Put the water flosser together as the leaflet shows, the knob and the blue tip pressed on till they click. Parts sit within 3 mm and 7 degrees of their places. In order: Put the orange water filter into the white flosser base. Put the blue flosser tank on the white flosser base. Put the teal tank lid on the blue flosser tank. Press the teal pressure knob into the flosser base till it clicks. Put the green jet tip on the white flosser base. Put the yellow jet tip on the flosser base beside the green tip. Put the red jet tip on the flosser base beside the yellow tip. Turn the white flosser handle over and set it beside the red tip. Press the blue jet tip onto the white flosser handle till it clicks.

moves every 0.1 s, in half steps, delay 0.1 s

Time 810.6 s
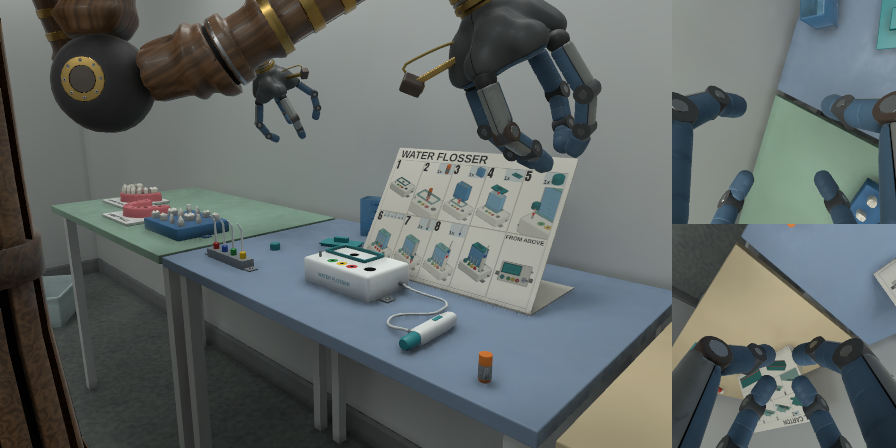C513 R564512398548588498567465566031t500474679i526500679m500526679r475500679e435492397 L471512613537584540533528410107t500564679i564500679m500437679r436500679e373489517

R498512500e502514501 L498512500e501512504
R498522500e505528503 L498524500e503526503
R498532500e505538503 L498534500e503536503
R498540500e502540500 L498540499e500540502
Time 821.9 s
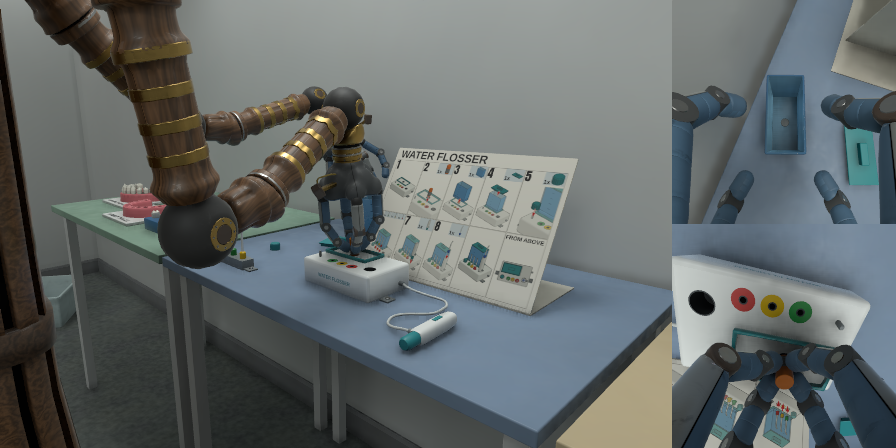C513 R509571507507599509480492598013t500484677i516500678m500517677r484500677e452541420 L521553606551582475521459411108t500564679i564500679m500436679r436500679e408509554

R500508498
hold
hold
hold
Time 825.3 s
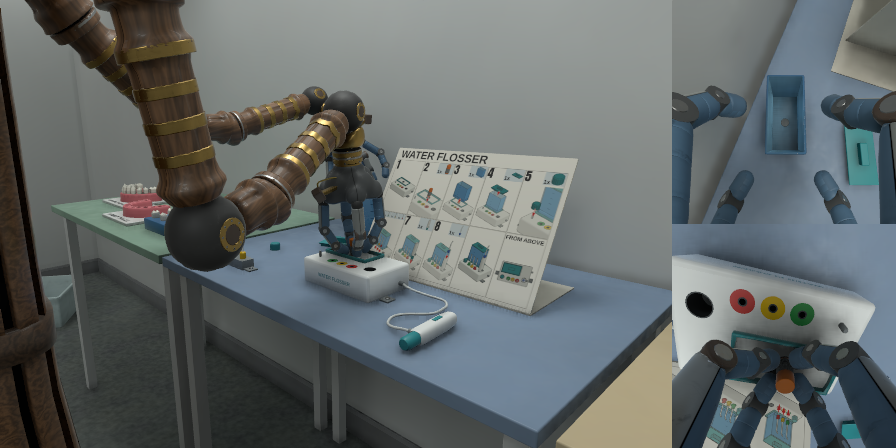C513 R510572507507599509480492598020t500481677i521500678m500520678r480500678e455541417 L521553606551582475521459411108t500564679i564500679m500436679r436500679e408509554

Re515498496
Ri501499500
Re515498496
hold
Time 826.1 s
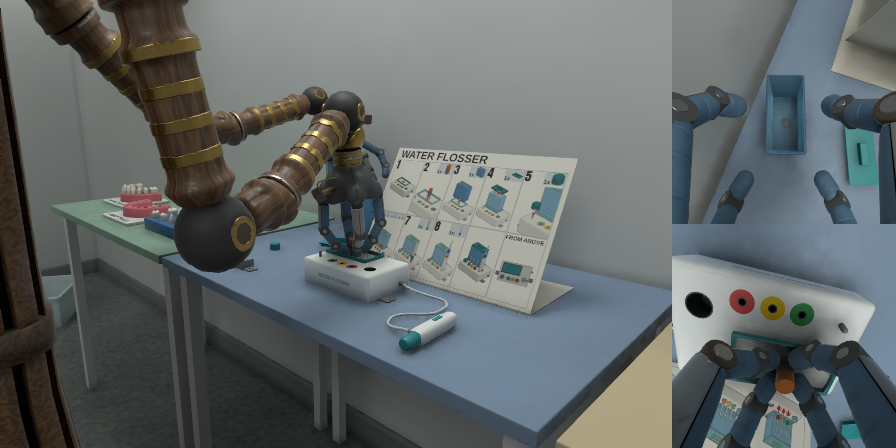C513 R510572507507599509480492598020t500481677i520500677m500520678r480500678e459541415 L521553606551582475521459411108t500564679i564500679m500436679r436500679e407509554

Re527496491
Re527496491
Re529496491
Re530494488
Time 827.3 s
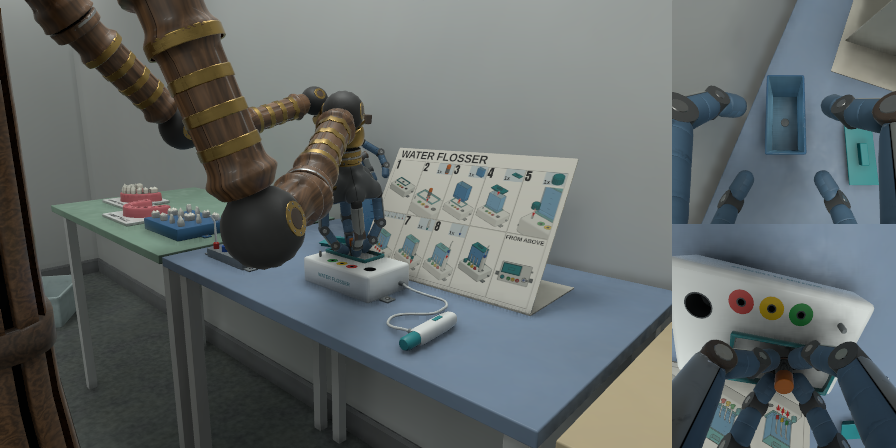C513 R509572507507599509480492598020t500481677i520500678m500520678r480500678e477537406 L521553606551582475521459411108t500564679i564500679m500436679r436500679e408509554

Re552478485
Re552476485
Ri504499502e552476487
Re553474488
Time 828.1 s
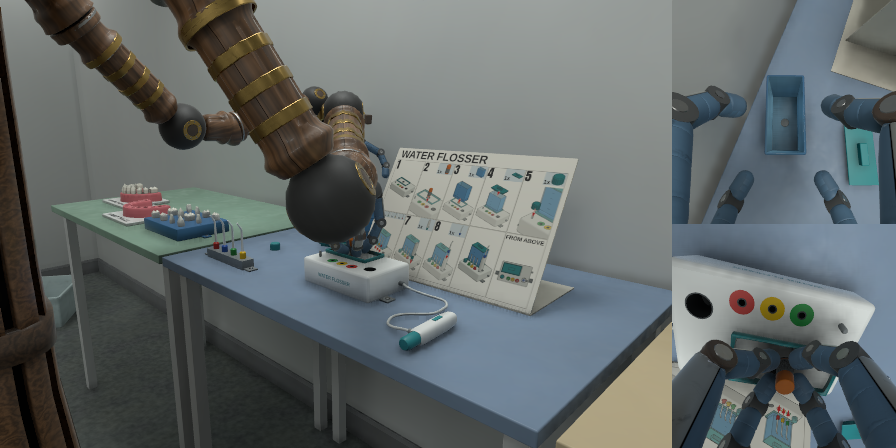C513 R510572507507599509480492598019t500481677i520500677m500520678r480500678e499527399 L521553606551582475521459411108t500564679i564500679m500436679r436500679e407510554

Re550464495
R498500499e551464497
Re549462500
Re550460502
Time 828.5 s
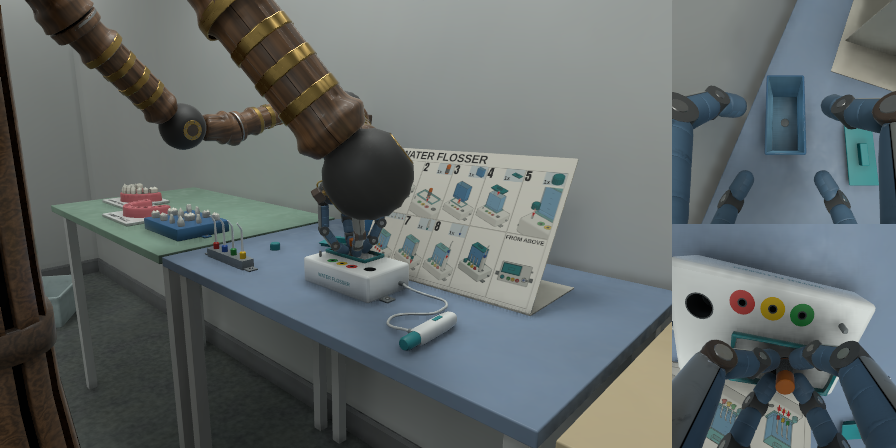C513 R510572507507599509480492598019t500481677i520500677m500520678r480500678e510519398 L521553605551582475521459411108t500564679i564500679m500436679r436500679e407510554

Ri505497503e546458503
R498484499t500499500e534466506
R498466500e521480509
R498456500
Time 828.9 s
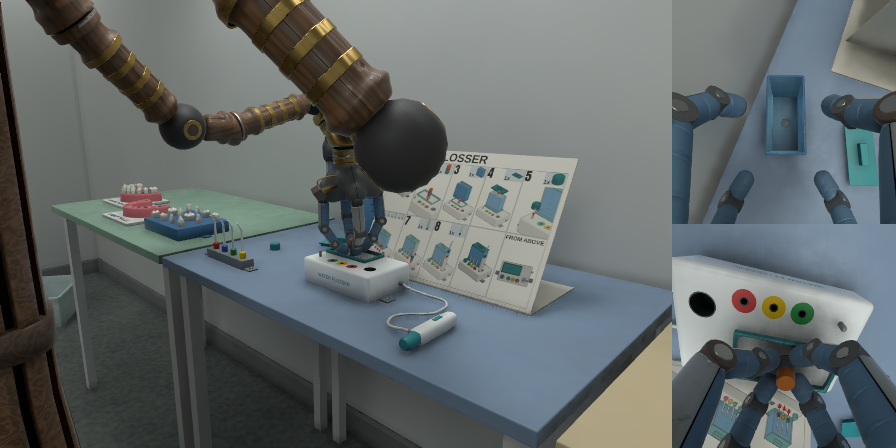C513 R510570507507599509480492598020t500480677i524498679m500520678r480500678e519511398 L521553606551582475521459411108t500564679i564500679m500436679r436500679e407509554

R500456500t500498502i498501500m500500501r500500501
R500468502t500501502i493502499m500497501r503500501
R501484506r504500501
R501494504t500504500i493501499m500495500r505500500
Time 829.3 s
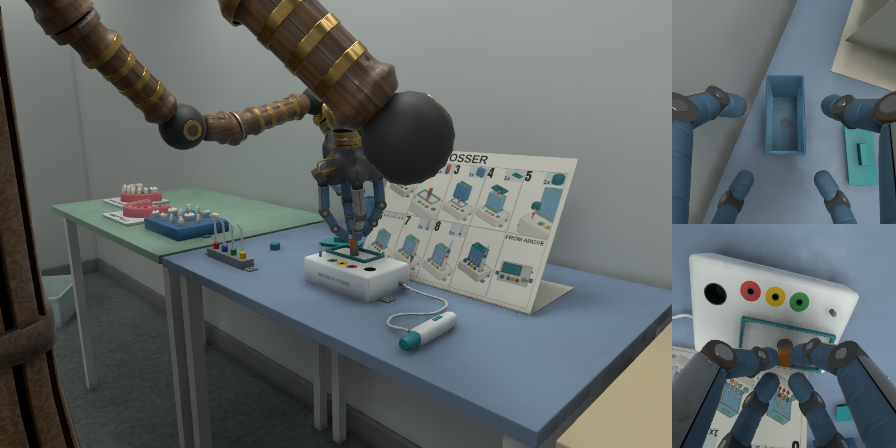C513 R510562507507599510480492598020t500479679i521499680m500519679r480500679e522509399 L521553605551582475521459411108t500564679i564500679m500436679r436500679e407510554

Rt500505500i494501500m500495500r506500500
R500502500t500505500i494501500m500495500r506500500
Rt500505500i494500500m500495500r506500500
R498504499t500505500i494500499m500494500r506500499
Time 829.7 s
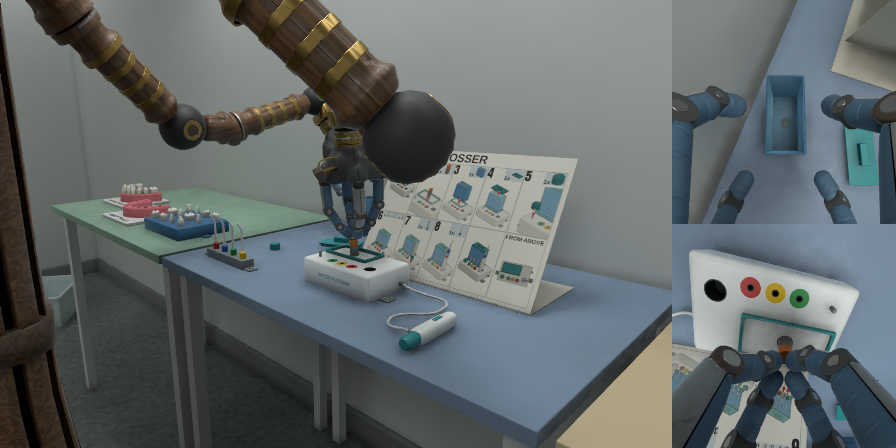C513 R510562508507599509480492598009t500485679i514500680m500514679r487500680e522508400 L521553605551582475521459411108t500564679i564500679m500436679r436500679e407510554

R498506499t500505500i494500499m500494499r507500499
R500510498t500506500i493500499m500493499
R500518500t500507499
R500528500t500505497i494500497m500492496r508500496
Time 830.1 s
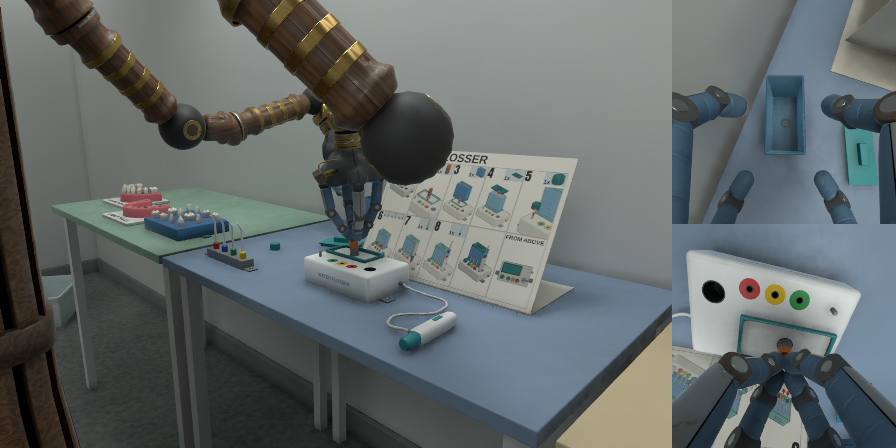C513 R510564508507599509480492598004t500488681i511500680m500512681r489500681e521509399 L521553605551582475521459411108t500564679i564500679m500436679r436500679e407510554

R500532502t500507496i491500496m500489495r511500495
R500530502t500507496
R502524500r510500495
R500516498i493501496r510500495
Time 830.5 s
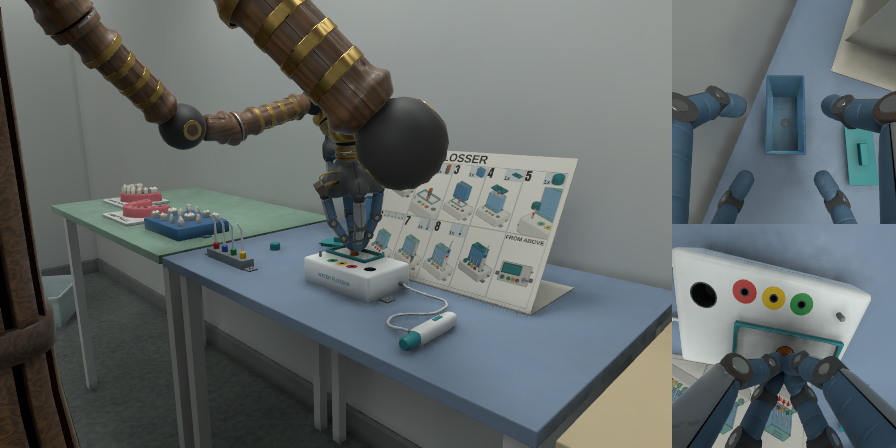C513 R511569508507599509480492598003t500488681i509500680m499512682r489500682e520510399 L521553605551582475521459411108t500564679i564500679m500436679r436500679e407510554

Rt500507496m500490494
Rt500506497i495501497r509500495
Rm500490494
R500512500t500505497r509499495
R500502498t500509495i490501495m500485492r514499492 L503506497
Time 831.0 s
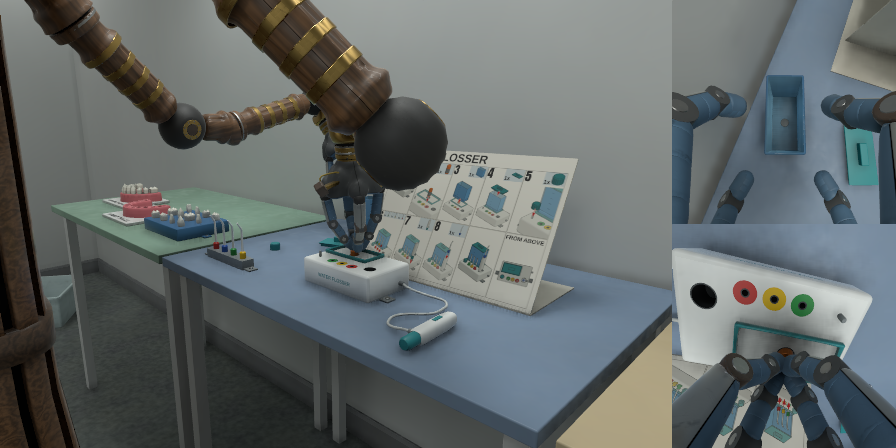C513 R511570508507599509480492598004t500489680i508501679m499512681r489500681e520510399 L521553605551582475521459411108t500564679i564500679m500436679r436500679e408509554

R503488495503502497500t500512493i485500492m500480489r519499489 L511516493
R516476481510508489500t500507494i491500493m500486491r512500491 L519532487
R533468460517516479500t500494498i505500498m500502496r497500496e496494435 L526544481502500500500
R549466442525524475500t500481501i518500499m500515497r483500498e509472405 L529548478
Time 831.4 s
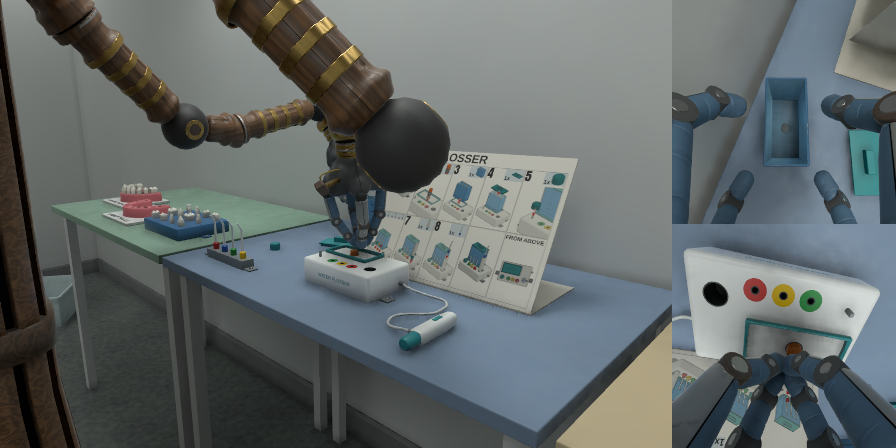C513 R514566506513598514484488598003t500489679i509500679m499512681r490500680e520510395 L524559604551582474521459411108t500564679i564500679m500436679r436500679e409509553

R563470430528530478500t500483501i519500501m500517499r482500500e503468390 L530546480
R571478424524532488500t500489500e480484390 L523538486
R575482423519532495500t500497499m501508501r492500501e462494400 L513526493t500498500i498500500m500501500r502500500
R577486422514534498500 L505512497t500493500i493500500m500507500r507500500
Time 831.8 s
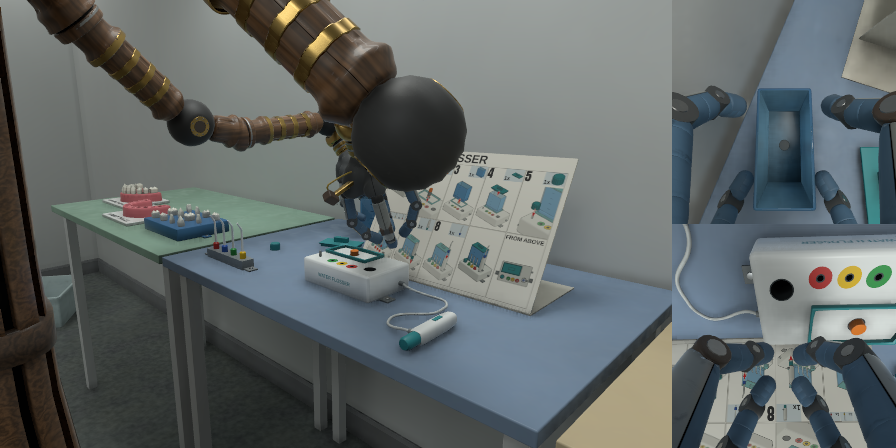C513 R529560491530592527504471596036t500472679i527500679m499527679r473500679e518506372 L530569600551582475521460411108t500564679i564500679m500436679r436500679e413507552

R579492422511534501500 Lt500488500i488500500m500512500r512500500
R570502428508532500500 Lt500488500i488500500m500512500r512500500
R562508437507528494500 Lt500488500i488500500m500512500r512500500
R542512456504520493500 Lt500498500i498500500m500502500r502500500
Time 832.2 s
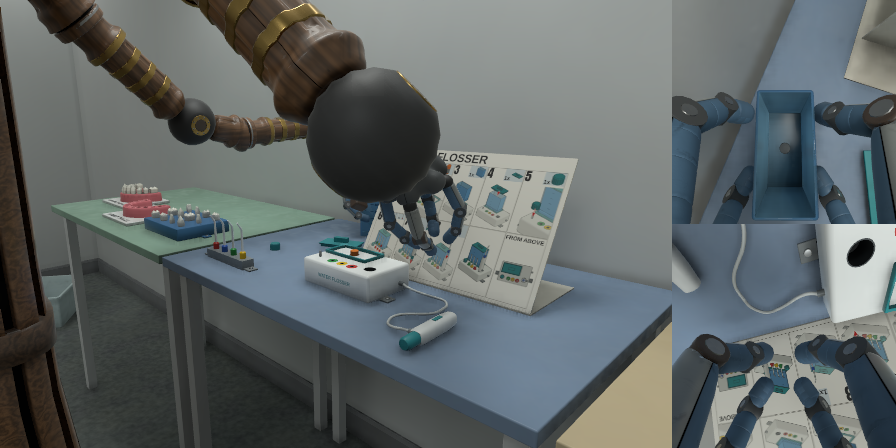C513 R547560475537589526527463589038t500471679i529500679m500529679r471500679e508505354 L531570600551582475521460411084t500552679i552500679m500448679r448500679e414507551

R525514475503512495500 Lt500494498i492500498m500508498r508500498
R510510491501506496500 Lt500490496i485501495m500514495r514500495
R500504498 Lt500488496i482501494m500517494r517500494
Lm499515495r515499495
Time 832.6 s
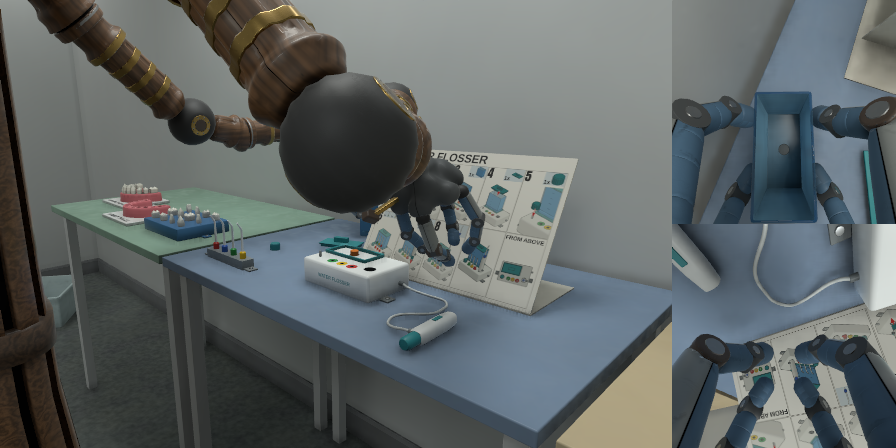C513 R552562470542587525532460586038t500471679i529500679m500529679r471500679e503506350 L531570600551582475521460411076t500548678i549499678m501452678r452501678e414507551

Li485503495m498513496r514497496
hold
Lm497513496r513496496
hold
Li485505496
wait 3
Li485506495m496513497r513495496
R496498501 L496498501
hold
R496498501
Li485507495m495513496r513494496
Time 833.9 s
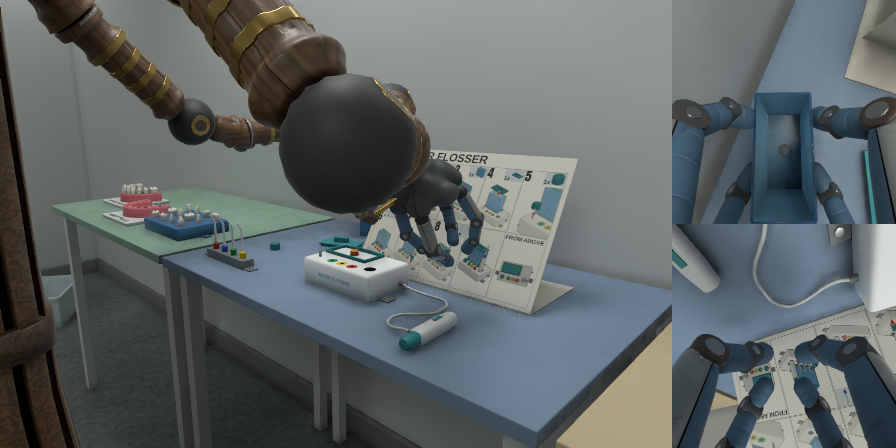C513 R552562470542587525532460586038t500471679i529500679m500529679r471500679e503507350 L531570600551582475521460411074t500547678i548499678m502453678r453502677e414507551

hold
L496498499
L495486495
L491470488500502500500
L476456465500504500500i485508495m494513496r513493496
L459448436500508500500e461544475
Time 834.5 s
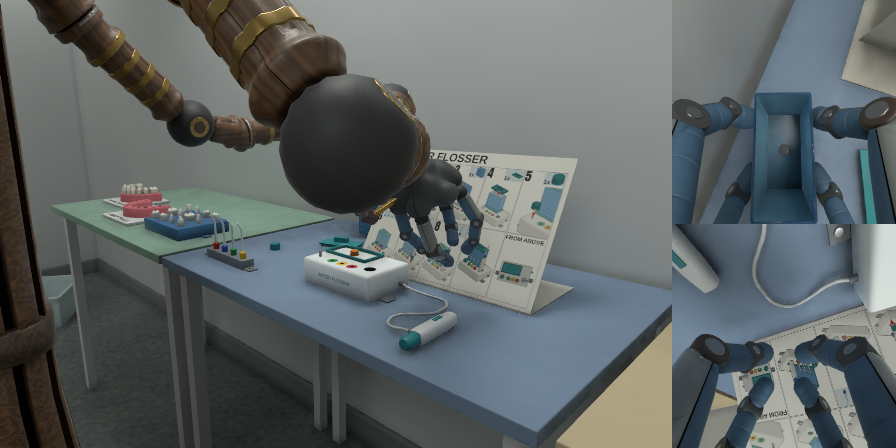C513 R552563470542587525532460586038t500471679i529500679m500529679r471500679e503507350 L530567599551582475521460411074t500547678i548499678m502453678r453501677e413508551

L445450415500510500500
L433456408500512500500
L430466402498514500500i485509495
L429472401498514500500
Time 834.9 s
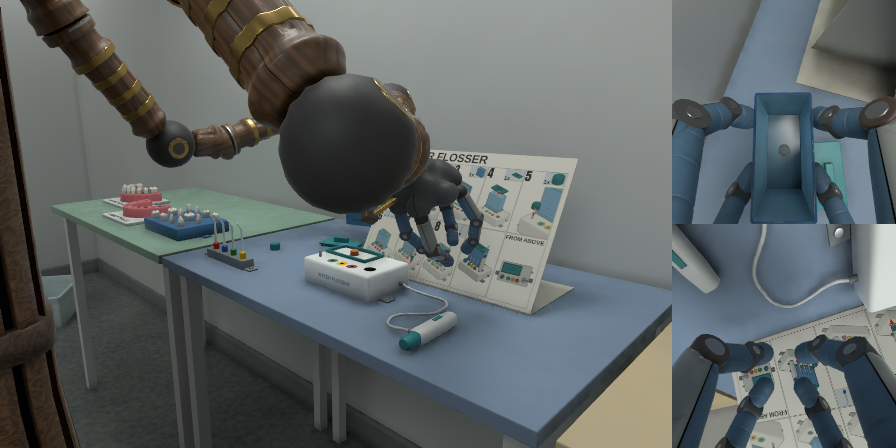C513 R552562470542587525532460586038t500471679i529500679m500529679r471500679e503507350 L519557582550583473515461409074t500547678i548499678m502453678r453501677e401521541

L430478398499514502500
L434482395497516503500
L444484388496516501500i485510495m493513496r513492496
L454486384496516501500
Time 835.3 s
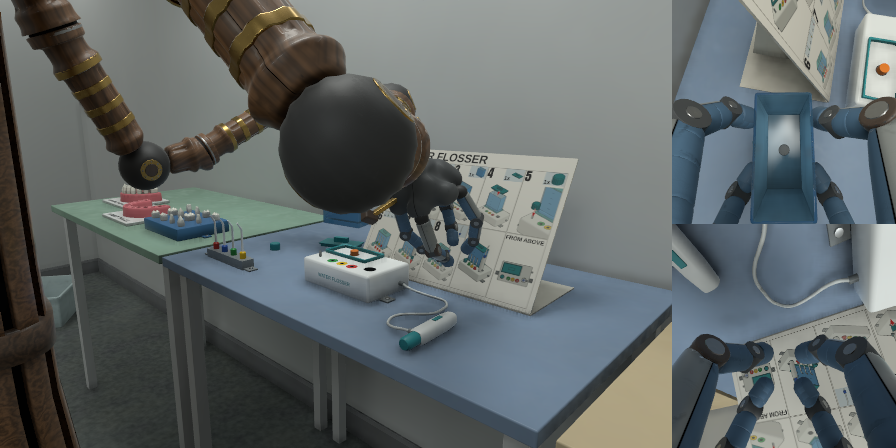C513 R552562470542587525532460586038t500471679i529500679m500529679r471500679e503507350 L505551560546583468506461408074t500547678i548499678m502453678r453501677e391531528

L469490380498516500500
L485494378498516500500
L506496379498514500500
L527498381498514500500m492513496
